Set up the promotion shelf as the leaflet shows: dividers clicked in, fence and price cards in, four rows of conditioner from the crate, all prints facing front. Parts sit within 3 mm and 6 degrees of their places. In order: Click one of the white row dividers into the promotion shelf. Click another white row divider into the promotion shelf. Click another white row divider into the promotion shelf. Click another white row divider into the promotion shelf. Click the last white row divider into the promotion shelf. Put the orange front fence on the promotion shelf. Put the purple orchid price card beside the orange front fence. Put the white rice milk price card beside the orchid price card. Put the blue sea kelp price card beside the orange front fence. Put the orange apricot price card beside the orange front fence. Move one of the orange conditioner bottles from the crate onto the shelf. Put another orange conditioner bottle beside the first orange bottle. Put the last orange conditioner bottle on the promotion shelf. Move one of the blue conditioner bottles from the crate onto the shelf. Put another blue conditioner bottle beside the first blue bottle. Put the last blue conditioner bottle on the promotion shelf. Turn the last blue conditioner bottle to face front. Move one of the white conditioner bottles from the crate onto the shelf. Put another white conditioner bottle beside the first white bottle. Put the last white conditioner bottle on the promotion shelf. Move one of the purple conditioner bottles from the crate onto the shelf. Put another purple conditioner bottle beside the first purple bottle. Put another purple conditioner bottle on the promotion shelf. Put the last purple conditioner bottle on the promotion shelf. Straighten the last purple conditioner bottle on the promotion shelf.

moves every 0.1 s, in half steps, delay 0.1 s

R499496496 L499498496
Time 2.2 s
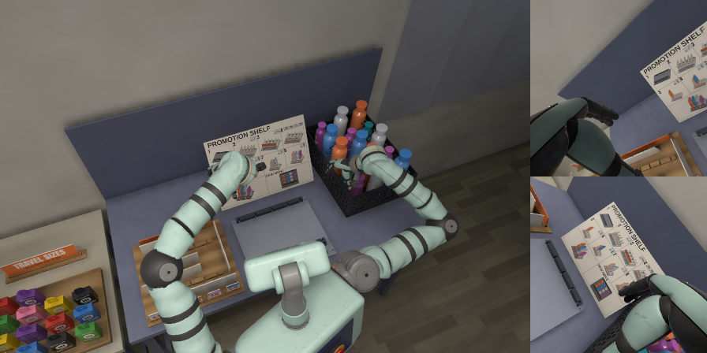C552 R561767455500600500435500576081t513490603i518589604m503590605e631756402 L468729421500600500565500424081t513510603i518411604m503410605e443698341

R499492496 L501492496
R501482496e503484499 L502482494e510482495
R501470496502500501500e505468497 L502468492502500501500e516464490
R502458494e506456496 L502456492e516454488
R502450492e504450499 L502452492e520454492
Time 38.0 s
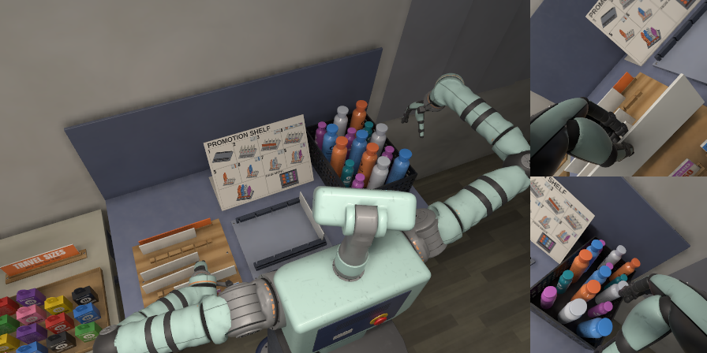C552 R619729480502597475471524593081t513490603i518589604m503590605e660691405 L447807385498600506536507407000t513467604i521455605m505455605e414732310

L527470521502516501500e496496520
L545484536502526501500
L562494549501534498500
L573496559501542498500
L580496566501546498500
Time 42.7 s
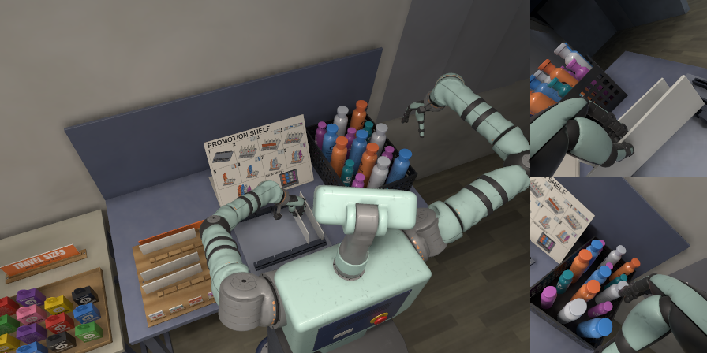C552 R619729480502597475471524593081t513490603i518589604m503590605e660691405 L528816452510599496407508464000t513467604i520455606m505455605e461748393

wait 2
L499496497
hold
L499498497
L498502499
L497508501501498503500
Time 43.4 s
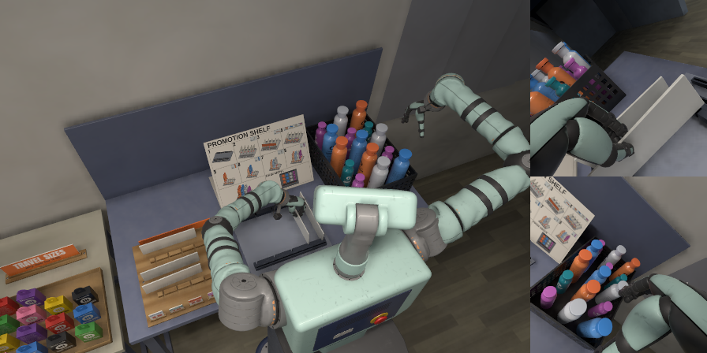C552 R619729480502597475471524593081t513490603i518589604m503590605e660691405 L528818452510599495407507465000t513467604i520455606m505455605e463749393

L498510499503498503500
L501506498506500502500
L503502499508500502500
L503502497506496502500
L504500499504496501500
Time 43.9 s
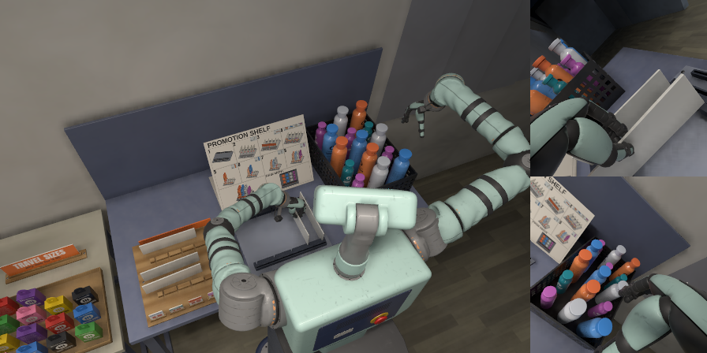C552 R619729480502597475471524593081t513490603i518589604m503590605e660691405 L528820453508600498407507464000t513467604i520455606m505455605e464750392

L506500500504498501500
L506500500502498501500
L507502498502498501500
L502502494506500502500t501491497m500503499
L497502491508502502500
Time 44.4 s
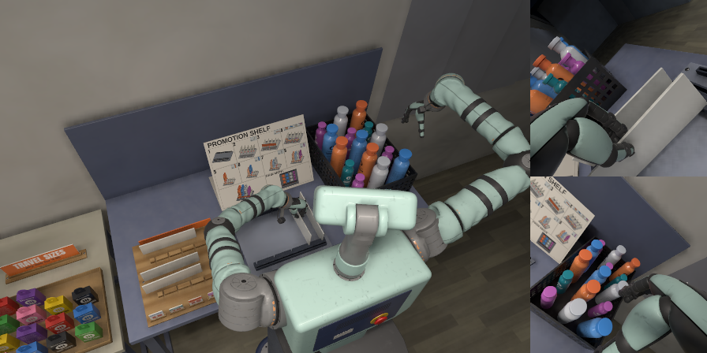C552 R619729480502597475471524593081t513490603i518589604m503590605e660691405 L530821453507600501408507462000t513468604i520456605m505455605e465750393

L495502490506500502500
L497500491506500502500
hold
hold
hold
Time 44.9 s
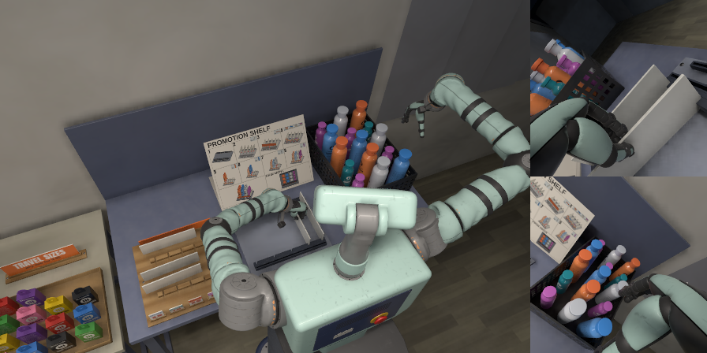C552 R619729480502597475471524593081t513490603i518589604m503590605e660691405 L529822452505600506407507463000t513468604i520456605m505455605e462749392

L499504497t501485495i498507498m500505498
L499510497t502481492i498509496m500507496
L497512497m500508496
L497516497i498510496
Lt502483493i497510496
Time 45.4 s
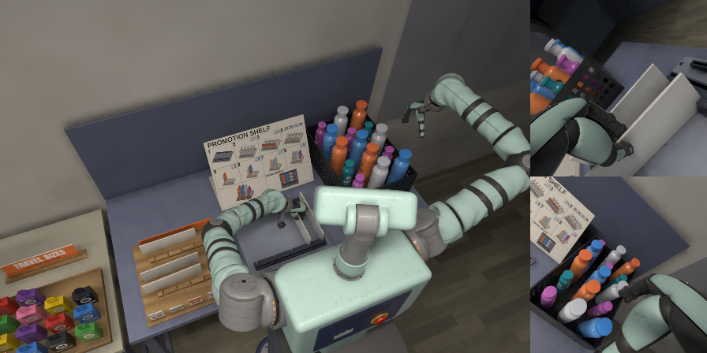C552 R619729480502597475471524593081t513490603i518589604m503590605e660691405 L530823452505600506408507463000t513466604i520455606m505455605e463750392

hold
L499502497e501496503
L499494497e496488505
L499490497
L499486497
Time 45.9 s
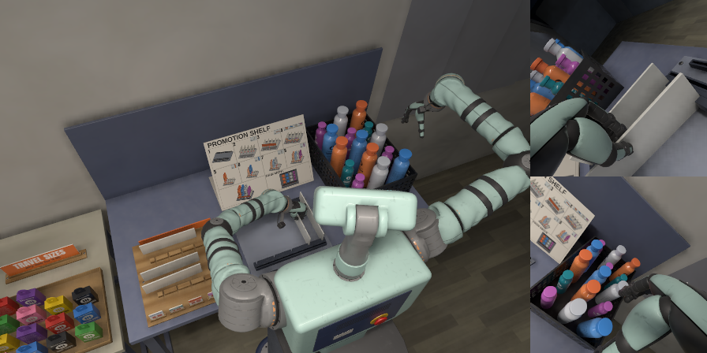C552 R619729480502597475471524593081t513490603i518589604m503590605e660691405 L529823452505600506407507463000t513466604i519455606m506455605e463749392

L499486497
hold
hold
hold
Lt501487495i499507497m499507496
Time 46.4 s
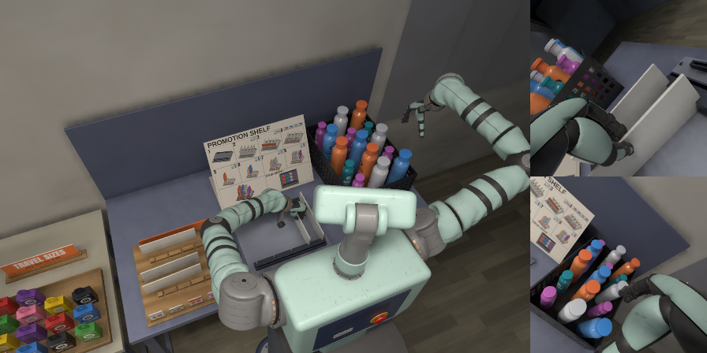C552 R619729480502597475471524593081t513490603i518589604m503590605e660691405 L529822452505600506407507463000t513467604i519455606m506455606e462749392

Lt500495499i500502499m499502499
Lt500501500i500499500m500499500
Li500498500m500498500
Lt500501499i500498500m500497500
Lt500501499i499497500m500497500
Lt500505500i499493500m500494500
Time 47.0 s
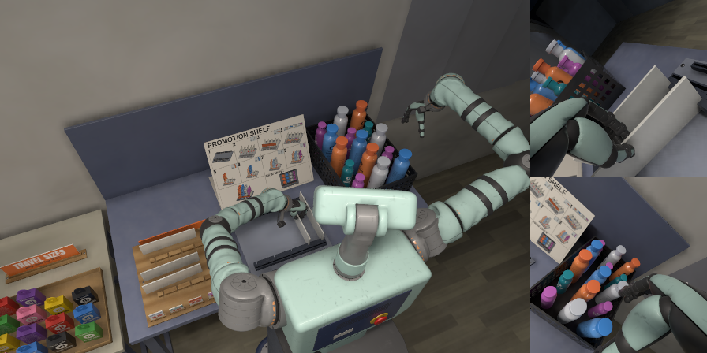C552 R619729480502597475471524593081t513490603i518589604m503590605e660691405 L529821452505600506407507463004t513469604i520453606m506453606e462748393

Lt500505500i500494500
L499498496i501496500m499497500
Lt500501500i501499500
L499494497
L499486497
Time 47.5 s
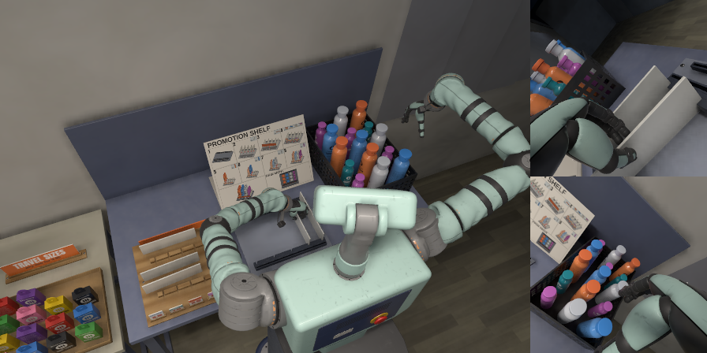C552 R619729480502597475471524593081t513490603i518589604m503590605e660691405 L529822452505600506407507463014t513474604i520447606m505448606e462748393

L497476497
L485466495500496500500
L469460492500488500500
L445470487500480500500
L420484482498472499500
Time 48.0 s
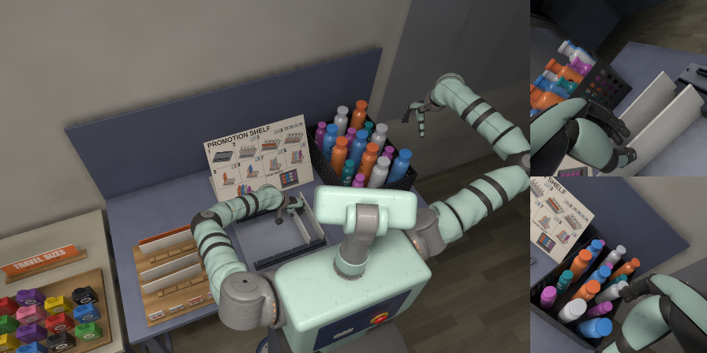C552 R619729480502597475471524593081t513490603i518589604m503590605e660691405 L524814451504600507410507457013t513473604i520447606m505448606e456742393

L397492479499464497500
L385496478499460497500
L384498475498458499500
L384498475498458499500
L382498476498458499500
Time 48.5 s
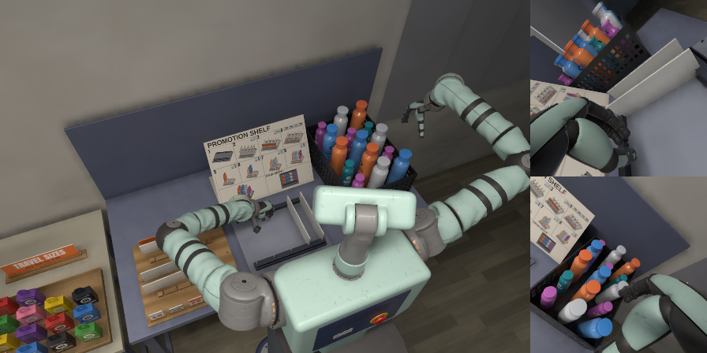C552 R619729480502597475471524593081t513490603i518589604m503590605e660691405 L495813446503600507432507427013t513473604i520447606m505448606e435736381

L382498476500456500500
L383496479500456500500
L381498478500458500500
L381498478500458500500
L383498477500458500500
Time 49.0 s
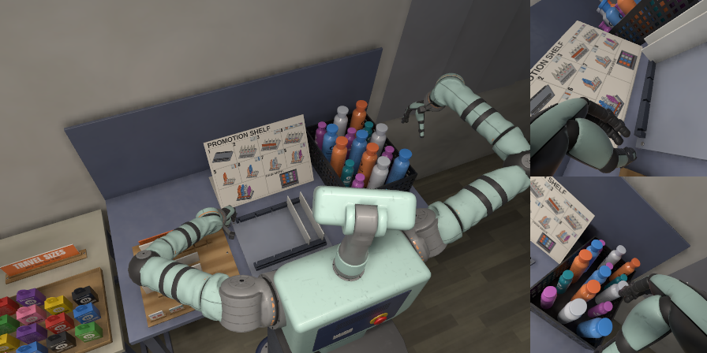C552 R619729480502597475471524593081t513490603i518589604m503590605e660691405 L461813440501600507467507406013t513473604i520447606m505448606e421738360

L383498477500458500500
L381496478501456498500
L381496478500456500500
L383498479500458500500e490488472
L387498478500460500500
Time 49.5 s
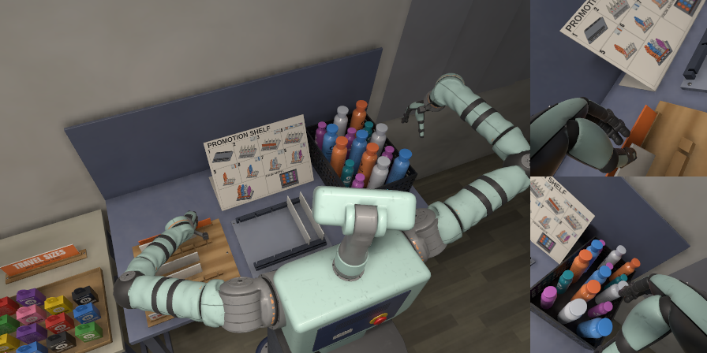C552 R619729480502597475471524593081t513490603i518589604m503590605e660691405 L428813434499600507508507401013t513473604i520447606m505448606e415737345

L397496481500462500500
L419496484502470501500
L443498488501480503500
L470498495499488502500
L490496497
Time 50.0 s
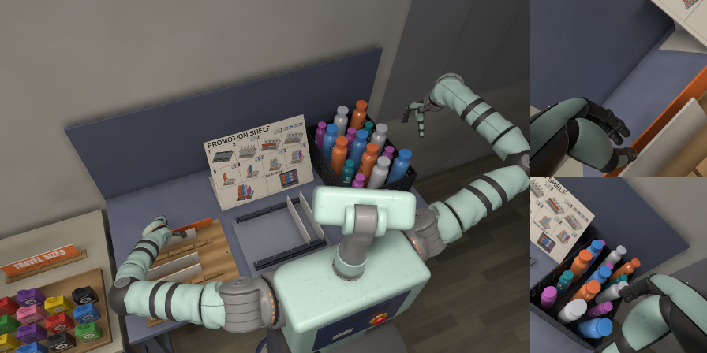C552 R619729480502597475471524593081t513490603i518589604m503590605e660691405 L406813430497600507536507407013t513473604i520447606m505448606e414735340

L499496497
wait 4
L503498499
hold
hold
hold
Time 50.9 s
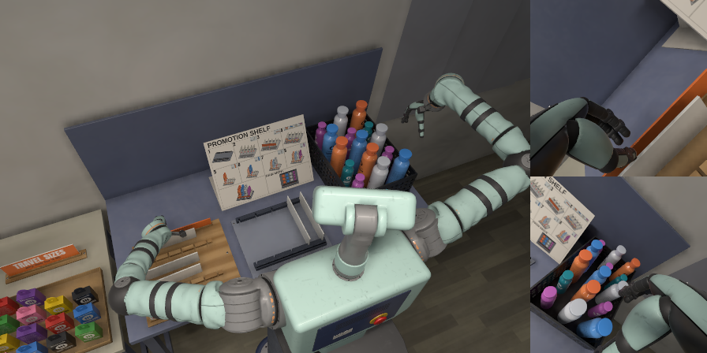C552 R619729480502597475471524593081t513490603i518589604m503590605e660691405 L405813430497600506536507407013t513473604i520447606m505448606e414735340

L501504498
L501514498
L501524498
L501532496
L501532496
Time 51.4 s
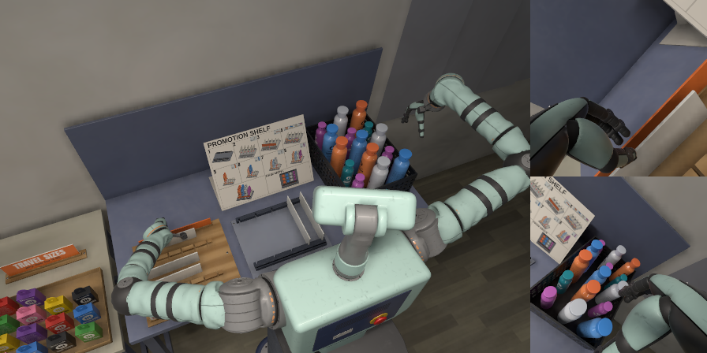C552 R619729480502597475471524593081t513490603i518589604m503590605e660691405 L405816430497600506536507407013t513473604i520447606m505448606e414738341

L503528499
L501522498
L501512498
L501504498
hold
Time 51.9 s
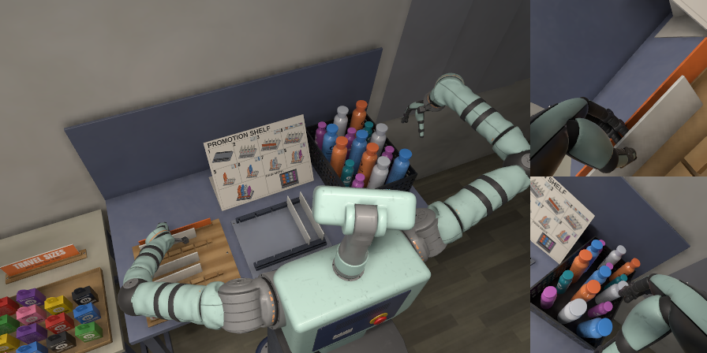C552 R619729480502597475471524593081t513490603i518589604m503590605e660691405 L406824430497600506536507407013t513473604i520447606m505448606e417743342

hold
Lt500498500i500504499m500504499
Lt500495500i500506499m500506499
Li500506500m500506500
Lt500496500m500505500
Lt500496500i500504500m500505500
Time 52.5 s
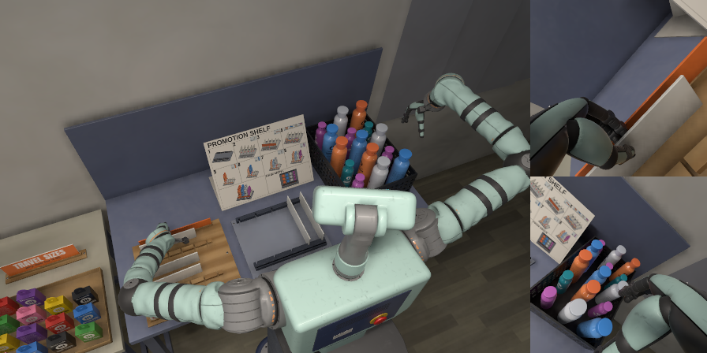C552 R619729480502597475471524593081t513490603i518589604m503590605e660691405 L406824430497600506536507407004t513469604i520453605m505453605e417743343

Lt500496500i500505500m500505500
Lt500497499i500502499m500501499
Lt500493497i499502498m500502498
L499496497t501491496i499502498m500503497
L499488497t501490497i499504499m500505498
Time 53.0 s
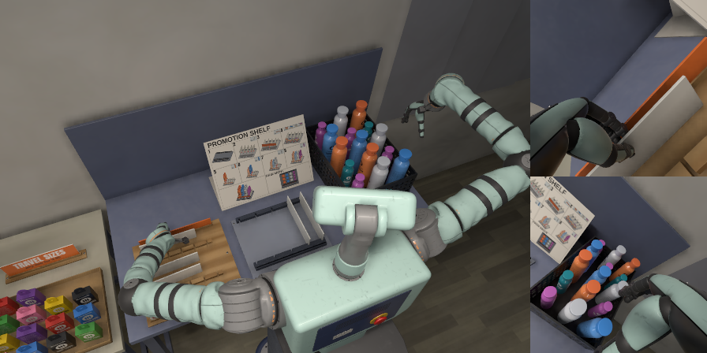C552 R619729480502597475471524593081t513490603i518589604m503590605e660691405 L406824430497600506536507407001t513469605i520455605m505455605e417743343

L501476498t501492498
L501456498m499505498
L501440498i499505498
L501432498
L503430499
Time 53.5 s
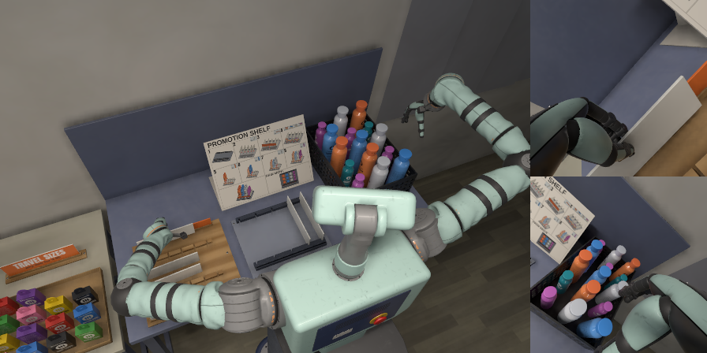C552 R619729480502597475471524593081t513490603i518589604m503590605e660691405 L406814430497600506536507407000t513468605i520455605m505456605e414738340

L511442499501504498500e489458496
L523460501501510498500
L547478505500520500500
L571490508501530498500
L589496512501538498500
